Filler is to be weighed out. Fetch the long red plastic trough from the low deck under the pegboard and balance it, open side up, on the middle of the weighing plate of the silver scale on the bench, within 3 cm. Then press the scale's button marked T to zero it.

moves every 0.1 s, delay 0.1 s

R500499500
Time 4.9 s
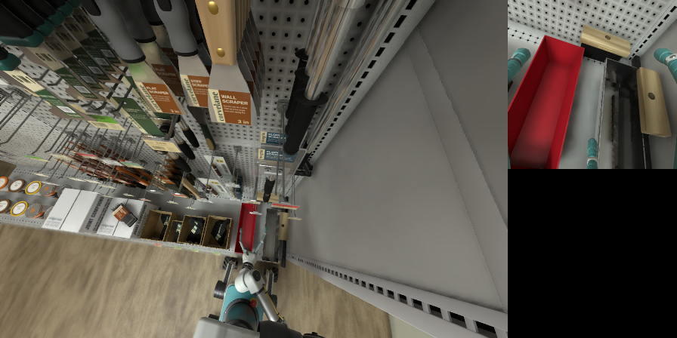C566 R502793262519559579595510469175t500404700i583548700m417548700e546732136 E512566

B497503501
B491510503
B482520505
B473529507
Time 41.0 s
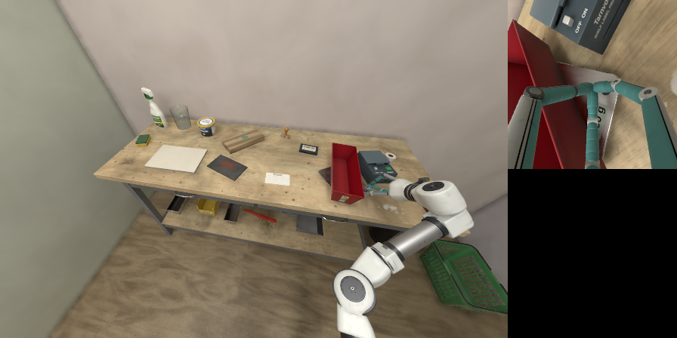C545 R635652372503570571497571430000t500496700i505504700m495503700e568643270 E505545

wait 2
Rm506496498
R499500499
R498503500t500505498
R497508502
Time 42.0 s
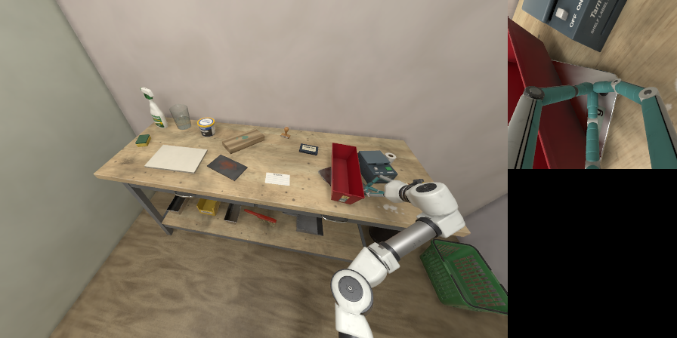C545 R634657374502571570497570429000t500496700i505504700m495504700e567645270 E505545

R498514500m506497498
R499511499
R499510499
R499509499
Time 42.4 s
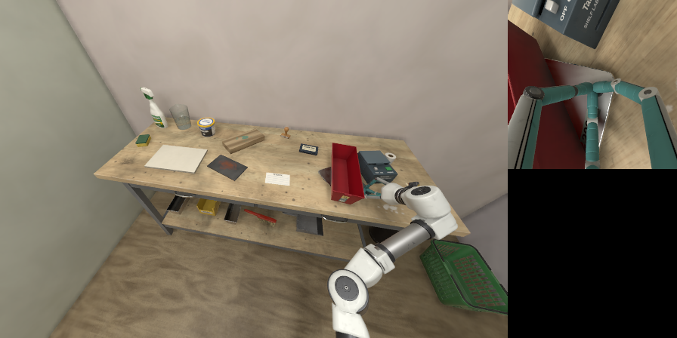C545 R634661374503571571497571429000t500495700i505503699m495503699e566648271 E505545

hold
Rt500506498
hold
Rt500506498
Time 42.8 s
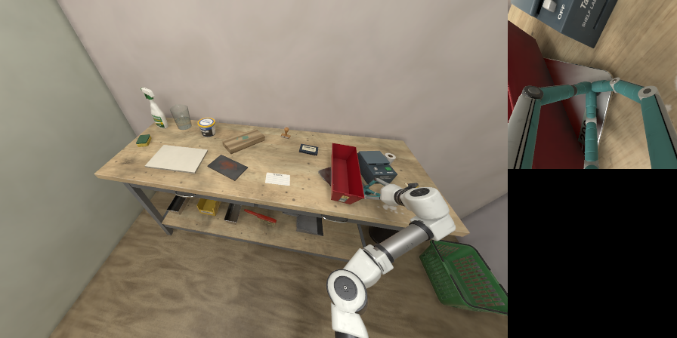C545 R634662375503570571497571430000t500494700i505501699m495501699e566649271 E505545

Ri495500499m505501499
hold
R499502500
R499496500
R499485498
R500472492t500505498i496500499
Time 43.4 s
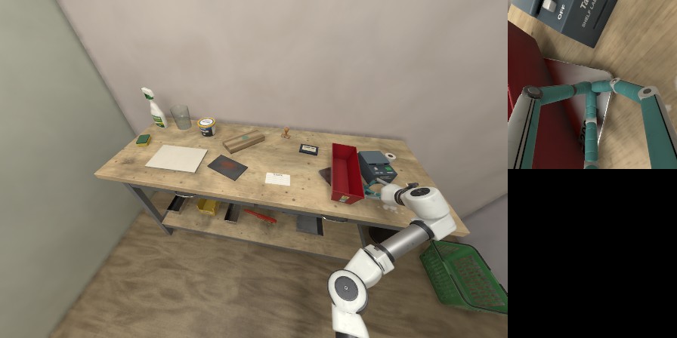C545 R634661374503571570497571429000t500494700i505502699m495502699e567648270 E505545

R502462482
R503456470t500504498
R505457461t500498499i500501499m499501499
R505459457t500474503i521513503m478513503e498482498
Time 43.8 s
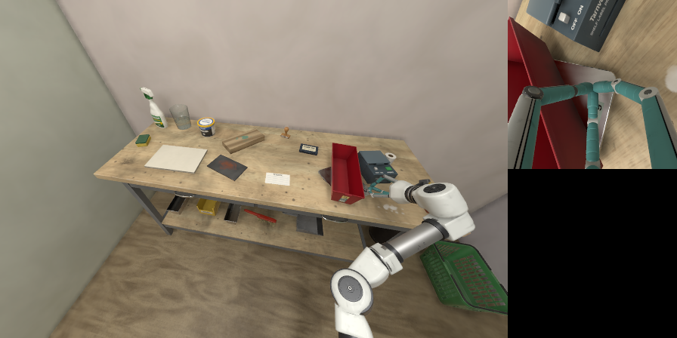C545 R635649367503571570497571429000t500495699i506504699m495504700e566642270 E505545

R506462457t500452502i541524502m459524502e496479497
R505464459t500449500i547527500m453527500e498477497
R504471465t500466497m469518497e498477497
R503479474i513507497m486508497e499481497
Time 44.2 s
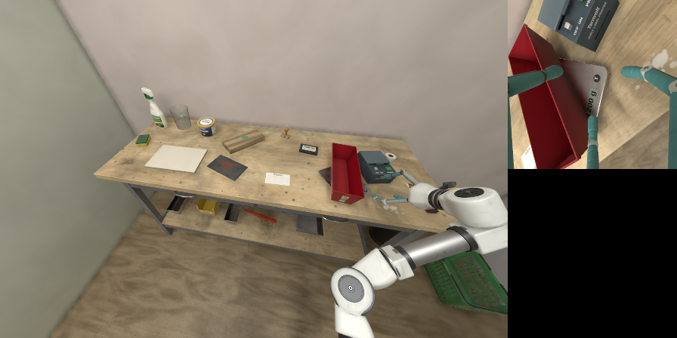C545 R637638355503571571497571429112t500438700i553532701m446532701e564635269 E505545

R501486483t500496499i503501499m497501499e500486497
Re502492498
hold
R499498498t500501500
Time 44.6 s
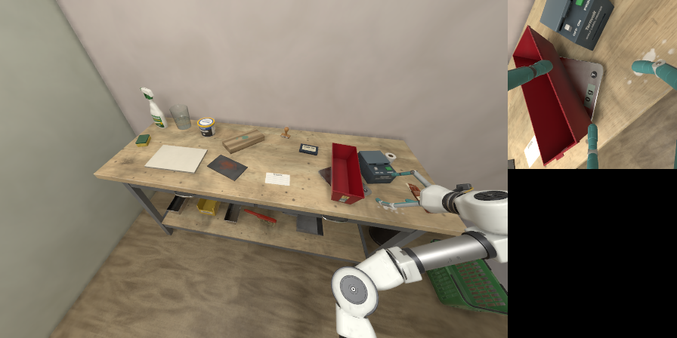C545 R638635351502571570497571429119t500434699i556533700m443533700e563631269 E505545

Rm500499500
hold
hold
hold
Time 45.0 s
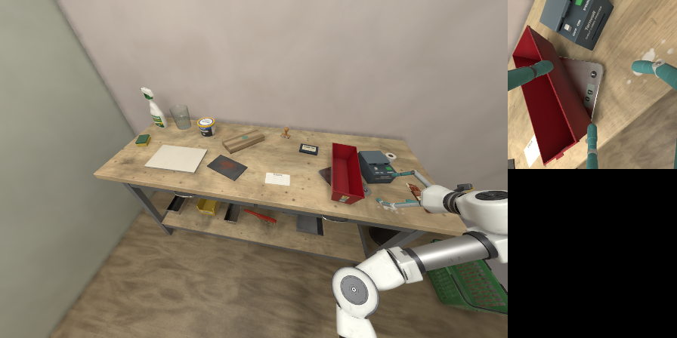C545 R638635351502571570497570429118t500435699i556533700m443533700e563631269 E505545

hold
hold
hold
hold
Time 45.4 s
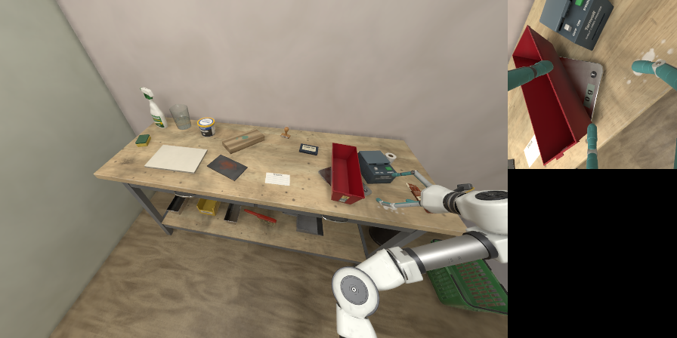C545 R638635351502571570497570429118t500435699i556533700m443533700e563631269 E505545

hold
hold
hold
hold
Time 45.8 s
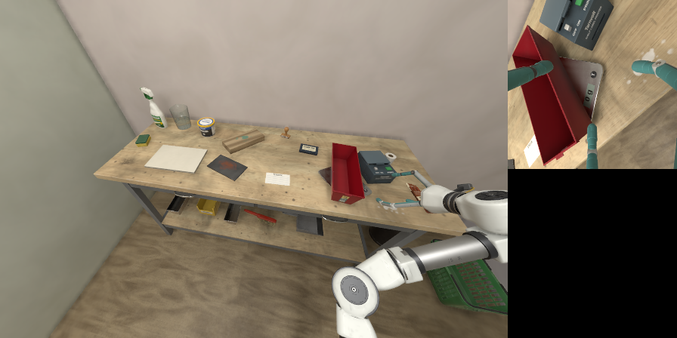C545 R638635351502571570497570429118t500435699i556533700m443533700e563631269 E505545

done
